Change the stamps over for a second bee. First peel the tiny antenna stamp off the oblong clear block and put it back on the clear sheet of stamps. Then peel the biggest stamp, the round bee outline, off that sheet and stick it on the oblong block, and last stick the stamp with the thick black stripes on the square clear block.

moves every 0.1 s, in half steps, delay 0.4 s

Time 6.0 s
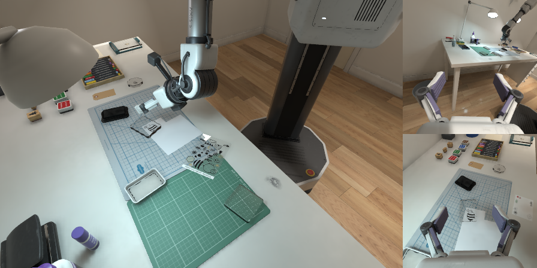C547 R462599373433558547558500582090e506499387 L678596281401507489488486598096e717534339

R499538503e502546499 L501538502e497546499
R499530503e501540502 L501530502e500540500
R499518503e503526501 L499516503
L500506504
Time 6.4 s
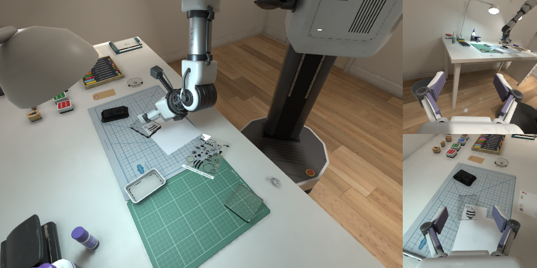C547 R462608373433558547558500582090e506508387 L678605281401507489488486598096e717543339

hold
hold
R501502502
hold
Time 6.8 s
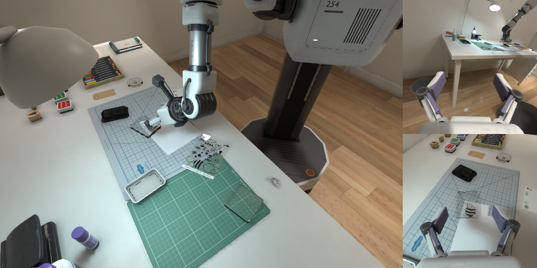C547 R462612373433558547558500582090e506513388 L678609281401507489488486598096e718547339

hold
R496508502
R492518502
R488530502500498500500
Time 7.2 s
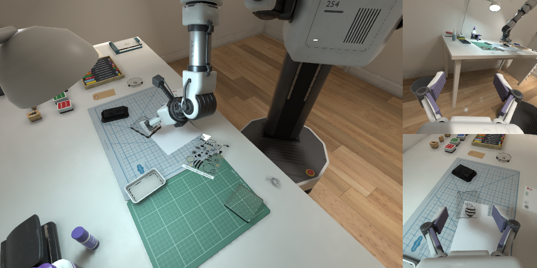C547 R462612373433558547558500582090e506513388 L678609281401507489488486598096e718547339

R483538502
R481544503
R484542504
R488536507
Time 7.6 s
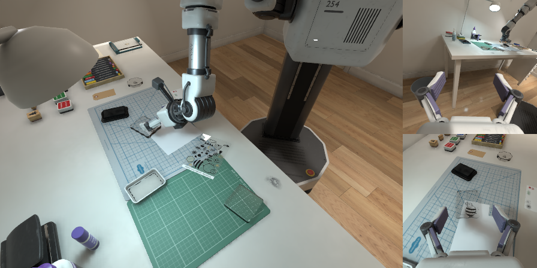C547 R460616373433557547557500582090e506516387 L678610281401507489488486598096e718547339

R492528507 L499498503
R494518506
R497510504
R499504503
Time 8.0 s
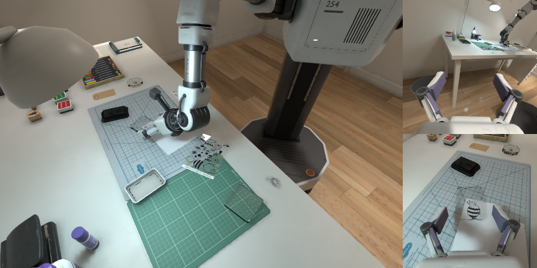C547 R457624373433557547557500582090e504523384 L678610281401507489488486598096e718547339

hold
hold
R499498503500498500474
hold
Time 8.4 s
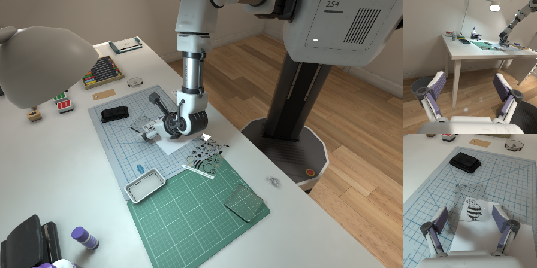C547 R456627374433557547557500582090e503526384 L678610281401507489488486598096e718547339

R501500502
R501500502
hold
hold
R501500502500500500494
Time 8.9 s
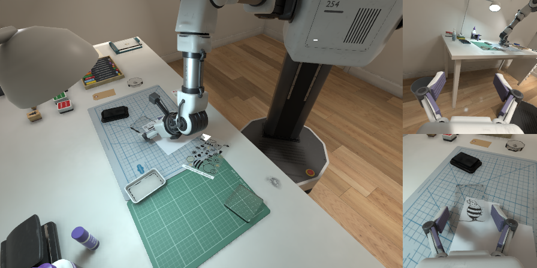C547 R456627374432557546556500583069e503526384 L678610281401507489488486598096e718547339

hold
R501502502
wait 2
R499498503
R499492503
R499478503
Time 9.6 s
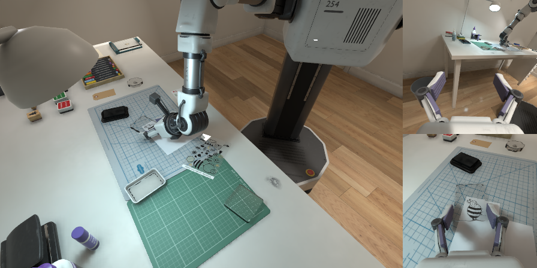C547 R456627374432557546556500583069e503526384 L678610281401507489488486598096e717547339

R501468502
R501468502
R501474502
R498484501
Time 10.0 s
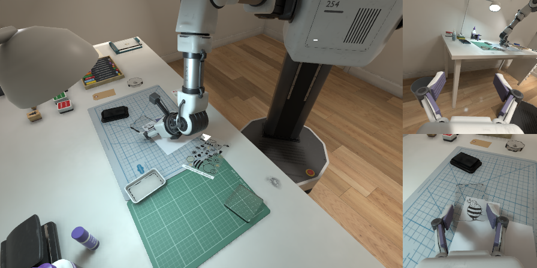C547 R456626374432557546556500583069e503524385 L678610281401507489488486598096e718547339

hold
hold
R501498502
hold
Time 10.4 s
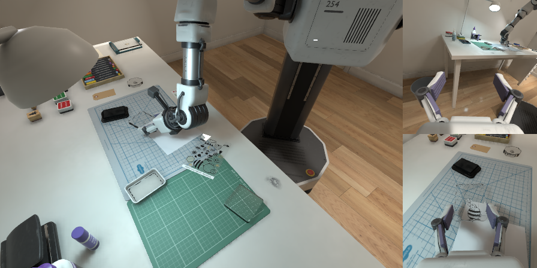C547 R456621374432557546556500583069e503520387 L678610281401507489488486598096e718547339

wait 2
R499496503495502496500
R500492500492502489500
R499486498485504481500
R497480499482504476500
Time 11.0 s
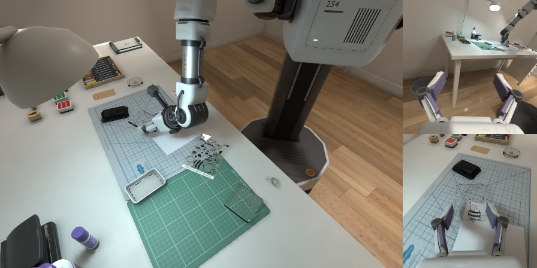C547 R456620374432557546556500583069e503520387 L678610281401507489488486598096e717547339

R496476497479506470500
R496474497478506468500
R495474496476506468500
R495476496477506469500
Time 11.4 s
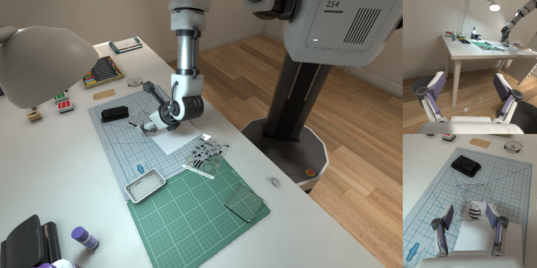C547 R456618373441569542558500581069e499515394 L678610281401507489488486598096e718547339

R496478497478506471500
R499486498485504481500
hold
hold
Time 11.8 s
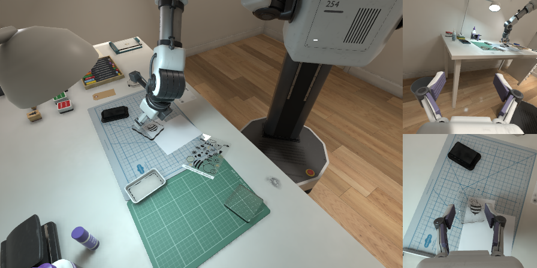C547 R455613372462587530562500578063e491509408 L678609281401507489488486598096e717547339

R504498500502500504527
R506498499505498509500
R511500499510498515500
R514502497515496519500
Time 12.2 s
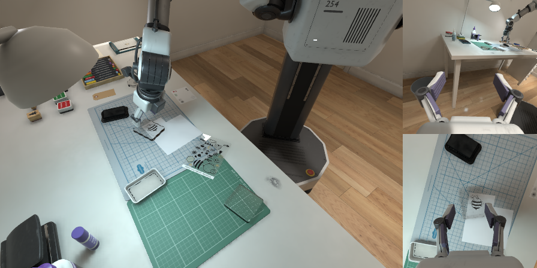C547 R455612371468591526563500578063e488508413 L678610281401507489488486598096e717548339

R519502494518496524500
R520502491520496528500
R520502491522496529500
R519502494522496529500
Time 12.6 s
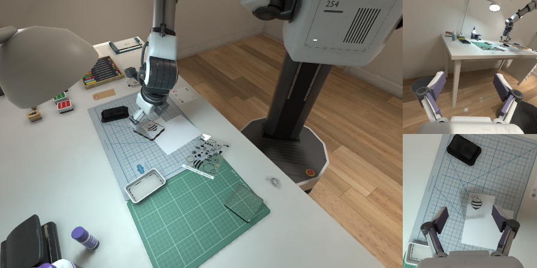C547 R457612371459586531562500579090e492508407 L678609281401507489488486598096e717547339

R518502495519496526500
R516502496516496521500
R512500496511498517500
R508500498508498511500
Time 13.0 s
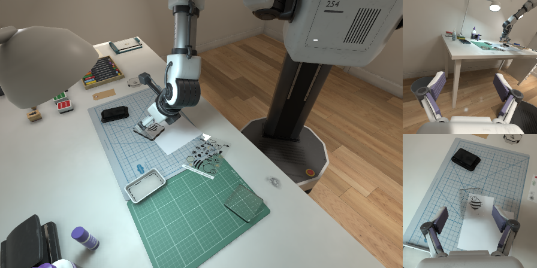C547 R461613369443570542559500581090e503511392 L678610281401507489488486598096e717547339

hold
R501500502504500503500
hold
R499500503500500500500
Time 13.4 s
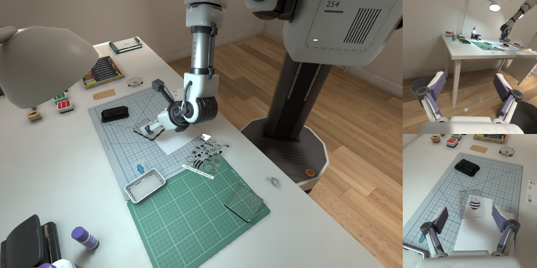C547 R463613367434559546558500582090e510514384 L678610281401507489488486598096e718547339

hold
hold
R498510505500498500500
R493524508
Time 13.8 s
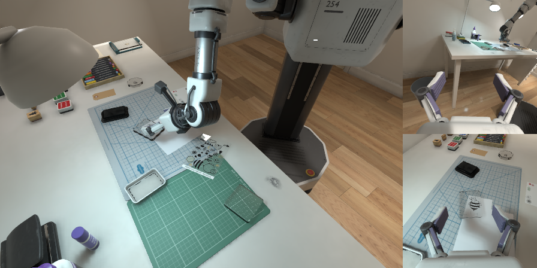C547 R463613367433557547557500582090e511515383 L678610281401507489488486598096e718547339

R489542513500496500500
R484550513500494500500
R487550514500494500500
R490538510
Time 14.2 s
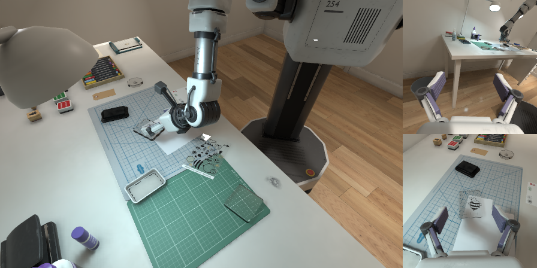C547 R463615368433557547557500582090e510517383 L678610281401507489488486598096e718547339

R492524507
R496514505
hold
R499502503
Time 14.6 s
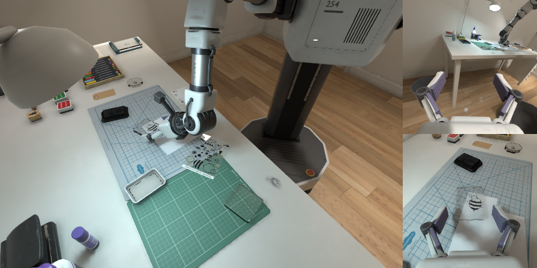C547 R460626370431557545554499584090e508524381 L678610281401507489488486598096e718547339

hold
R499500503499500498473
hold
hold
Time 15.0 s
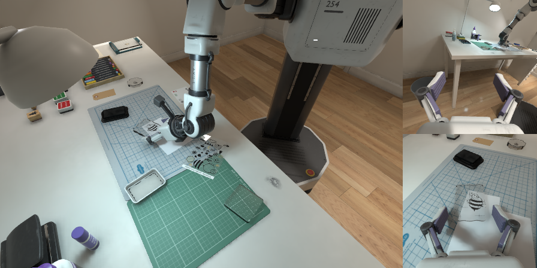C547 R460627370431557545554500584090e507525381 L678610281401507489488486598096e718547339

hold
hold
R501498502498500501493
hold
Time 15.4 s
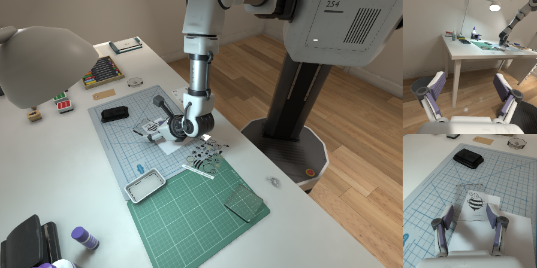C547 R460627370431558544554500584069e507525381 L678610281401507489488486598096e718547339

R501500502
hold
hold
hold
R499494503
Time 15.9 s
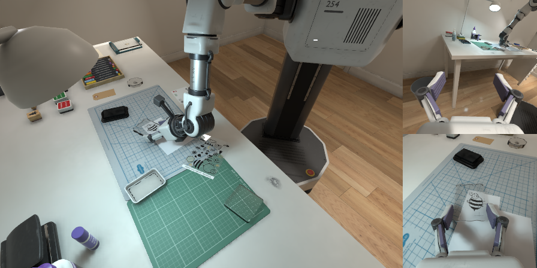C547 R460627370431557544554500584068e507525381 L678610281401507489488486598096e718547339

R499486503
R499472503
R501466502
R501470502
R501480502
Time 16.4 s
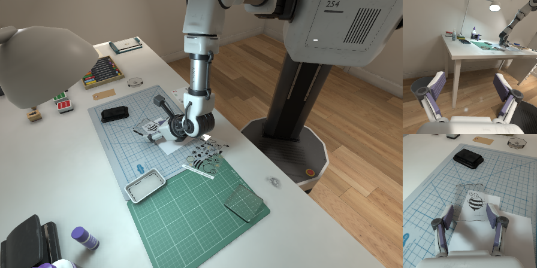C547 R460626371431558544554500584068e507524382 L678610281401507489488486598096e718547339

R499490503
R499494503503500501500
hold
hold
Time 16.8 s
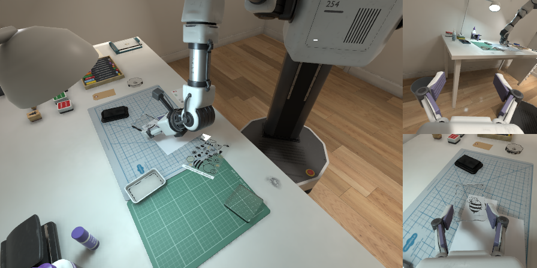C547 R460621370431558544554500584068e506520384 L678610281401507489488486598096e718547339

hold
R498498501495502496500
R497496499492502489500
R497488499487504480500
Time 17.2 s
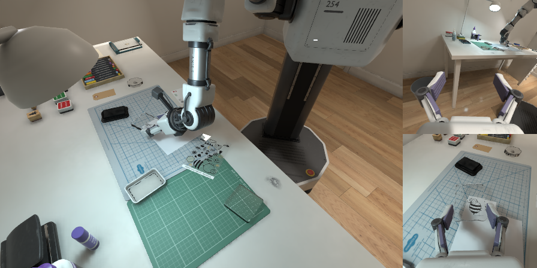C547 R460620371431557545554499584068e507520384 L678610281401507489488486598096e718547339

R496480500482504476500
R493474499479506470500
R493474499478506468500
R495474498477506467500
R495476498477506469500
